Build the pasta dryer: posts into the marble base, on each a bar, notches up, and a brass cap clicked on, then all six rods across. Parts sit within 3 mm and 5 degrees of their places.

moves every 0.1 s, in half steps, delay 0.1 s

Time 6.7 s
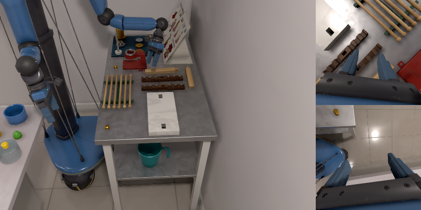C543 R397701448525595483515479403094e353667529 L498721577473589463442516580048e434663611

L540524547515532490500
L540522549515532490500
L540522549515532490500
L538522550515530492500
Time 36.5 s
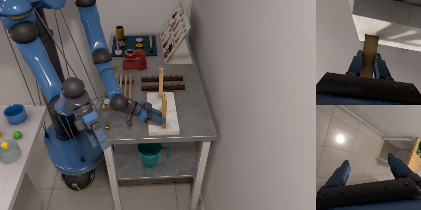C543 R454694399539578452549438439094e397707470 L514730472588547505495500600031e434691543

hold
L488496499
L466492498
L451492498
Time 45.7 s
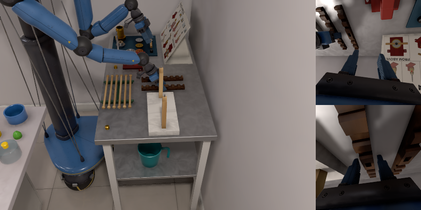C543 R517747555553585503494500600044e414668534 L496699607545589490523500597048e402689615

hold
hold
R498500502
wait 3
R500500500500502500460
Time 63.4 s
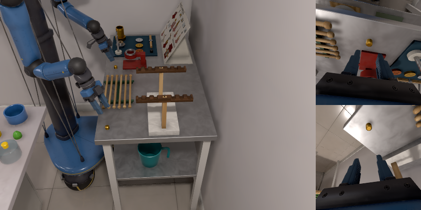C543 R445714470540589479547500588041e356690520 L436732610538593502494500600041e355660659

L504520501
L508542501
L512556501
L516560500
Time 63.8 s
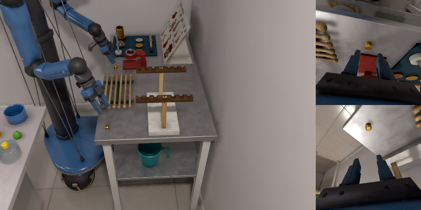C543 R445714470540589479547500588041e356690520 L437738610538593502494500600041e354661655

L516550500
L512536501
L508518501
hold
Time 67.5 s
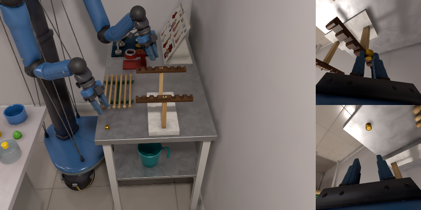C543 R445714470540589479547500588041e356690520 L504687537533592477559499581020e433683593

L540486451502514504500
L523492471500510502500
hold
hold
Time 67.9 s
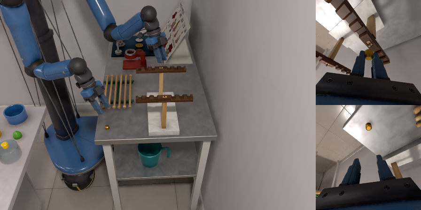C543 R445714470540589479547500588041e356690520 L512685528529593475566499575020e444675584

hold
L500512500
R500500500 L500524498500500502500
L500524500
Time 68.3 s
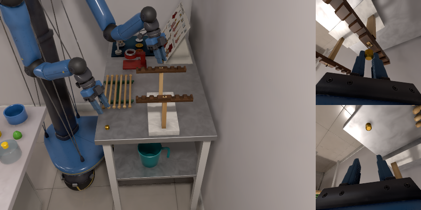C543 R445714470540589479547500588041e356690520 L512687528529593475566500575020e444676585

L500520500
L500516500
L498514500
L498514502
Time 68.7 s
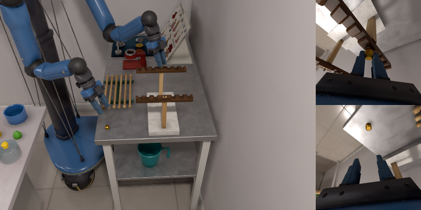C543 R445714470540589479547500588041e356690520 L512691528528593475566500575020e442677586

L500516500
hold
L498506502
hold
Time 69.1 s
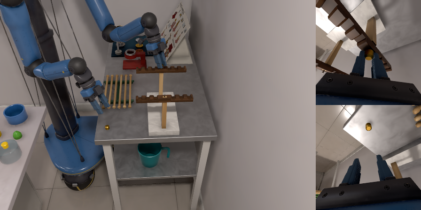C543 R445714470540589479547500588041e356689520 L512693528528593475566500575020e441677587

L500506500
L500506500500502502510
L500506500500502502508
hold
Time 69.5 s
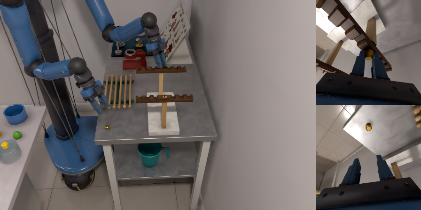C543 R445714470540589479547500588041e356690520 L512693528528592474567500574020e441678587

hold
hold
hold
L500496500
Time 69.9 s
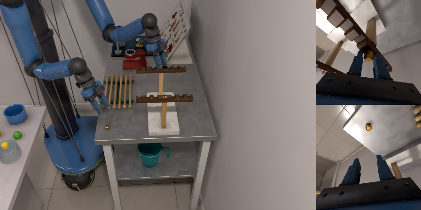C543 R445714470540589479547500588041e356690520 L512694528528593475567500574028e441678587

L500484500
L500472500500500498500
L504470498498500496500
L505476495497502494500
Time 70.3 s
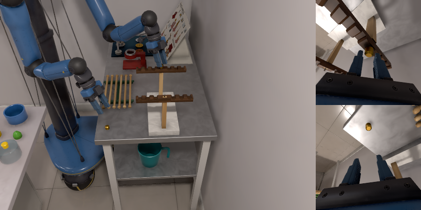C543 R445714470540589479547500588041e356690520 L512690528528592474567500574028e442677586

L504486498
hold
hold
L500500500500500500471
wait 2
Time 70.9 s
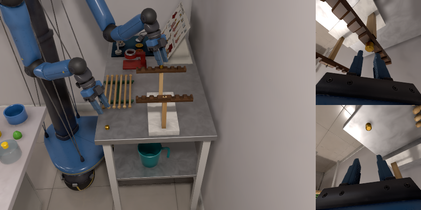C543 R445714470540589479547500588041e356690520 L513687527530591473568499574028e443676585

hold
hold
hold
hold
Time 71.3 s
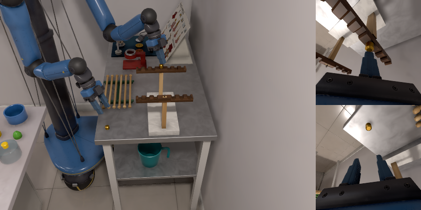C543 R445714470540589479547500588041e356690520 L513687527530591473568499574000e443676585

L498504500
L498512500
L500518500
L500520500
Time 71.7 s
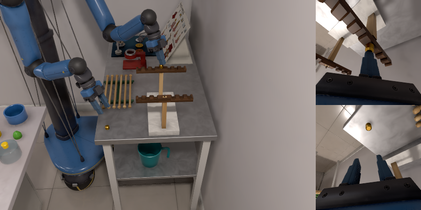C543 R445714470540589479547500588041e356690520 L513688527530591473568499574000e442677586

L500530500500500500500
L500538500
L502538502
hold
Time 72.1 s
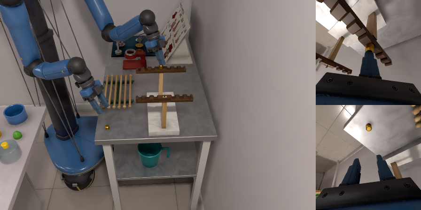C543 R444714470541589479547500588041e356689520 L512689527532590472568499574000e441677587

hold
hold
hold
R501520506502500504500 L502516500
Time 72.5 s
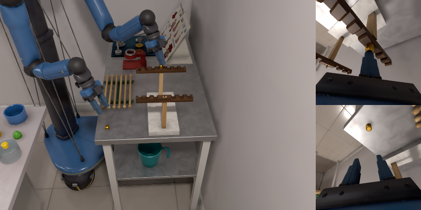C543 R444714470541589479547500588041e356689520 L513689527532590471568499574000e441678587

R497544512503500508500 L502494504
R492560519503498508500 L509476521500496502500
R487566524505496507500 L510464547498490498500
R485556522505498507500 L505482574500486496500
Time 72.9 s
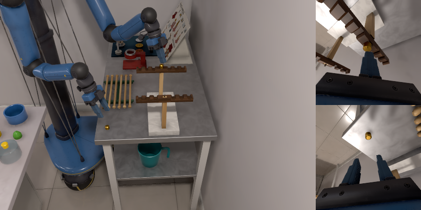C543 R443724473536591481546500589041e353690521 L514686531531591473566500575000e443677586

R486540518503498506500 L505506592500482496500
R493520511 L510522596498480498500
L511532593498480498500
R502502500 L511538591500480498500
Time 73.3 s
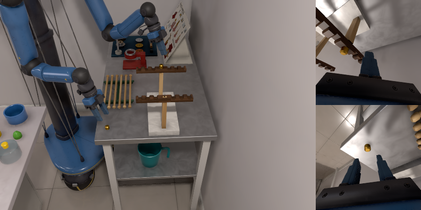C543 R441732476534593483545500589041e351689522 L515687550537590476555499583000e439681595

L511540589500480498500
L509536590500482498500
L506532584500482498500
L506526566500486498500
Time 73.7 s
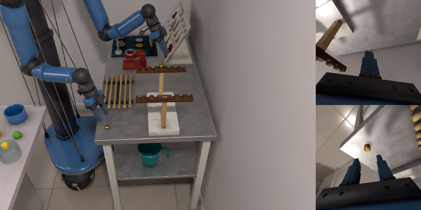C543 R441732476533593483545500589041e351689522 L518696570541589481543499590000e431685605

L504520548500490500500
L503510524500494500500
hold
L500500500
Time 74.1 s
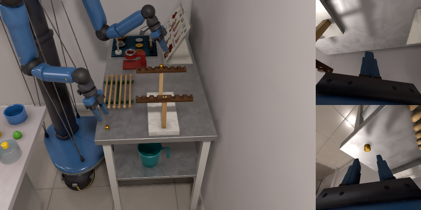C543 R441732476534593483545500589041e351689522 L519699578543589483537500593000e427687608

hold
R500502500
R502520500
R506542497
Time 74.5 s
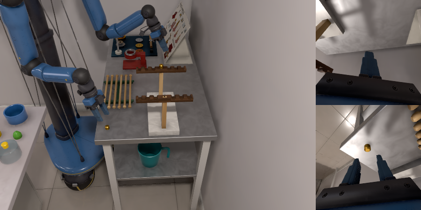C543 R441733476534593483545500589041e351689522 L518699578543589484537500593000e427687608

R509556495
R513560492
R513550492
R509536495
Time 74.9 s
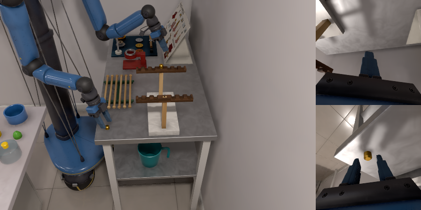C543 R444745475533593483545500589041e352689521 L519699578543589484537499593000e427687608

R506518497
hold
hold
hold
R500500500500502500460
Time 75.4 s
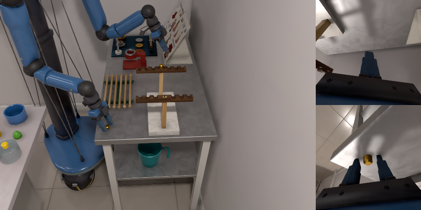C543 R445748474534593483545500589041e354689521 L519699578543589484537500593000e427687608

R500500500500502500460
R500500500500500500460
R500500500500500500464
hold
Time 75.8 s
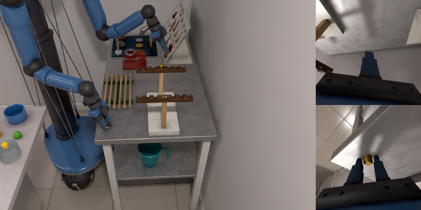C543 R445748474533593483545500589022e354689521 L519699578543589484537500593000e427687608

hold
R500496500
R502474502
R509448505
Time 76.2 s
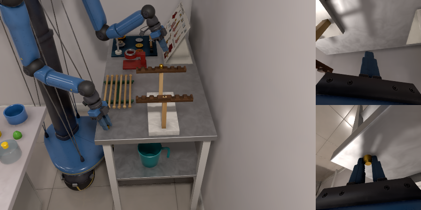C543 R445747474533593483546500589021e354689521 L519699578543589484537500593000e427687608

R530432514
R553426524
R570426530500498500500
R577428533
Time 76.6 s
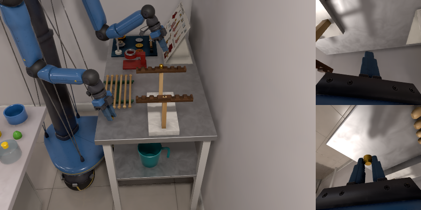C543 R453733478533593483545500589021e358690518 L518699578543589484537499593000e427687608

R577428533
R576428529
R576428527 L500498500
R574426525
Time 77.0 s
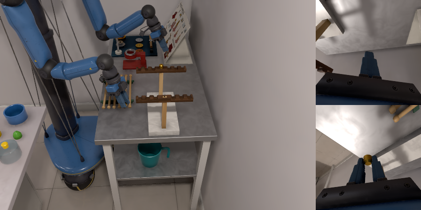C543 R470717485534593483545500589021e374688514 L519699578543589484537499593000e427687608

R573424521
R575422517
R575422507
R576424497
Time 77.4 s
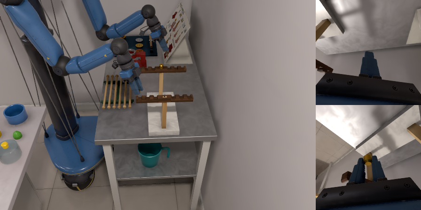C543 R486700489533593483545500589021e393682512 L519699578543589484537499593000e428687608

R580434478
R582446460
R578460444
R571474437
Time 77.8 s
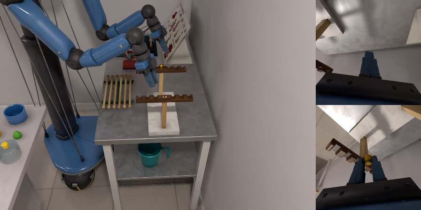C543 R504687483533593483545500589021e413670508 L519699578543589484537500593000e427687608

R553488441
R537494455
R517498476
hold
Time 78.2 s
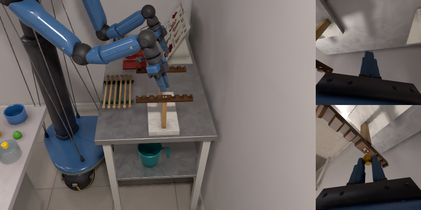C543 R515684472533593483545500589021e423659502 L519699578543589484537499593000e427687608

R498500500
hold
R500502498
R500512498
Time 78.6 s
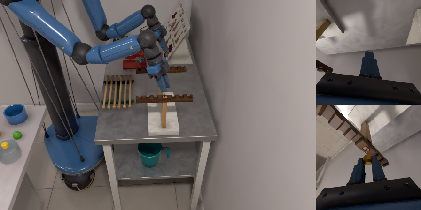C543 R515684472534593483545500589021e423658501 L519699578543589484537500593000e427687608

R502522498
R500524498
R500520498
R500516500
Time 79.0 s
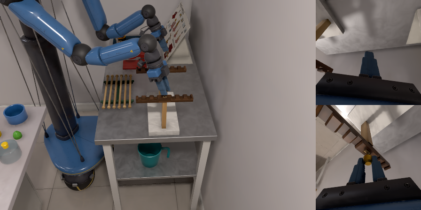C543 R515689471534593483545500589021e422659501 L519699578543589484537500593000e428687608

R498514500
R498516500
R500516500
R500510500
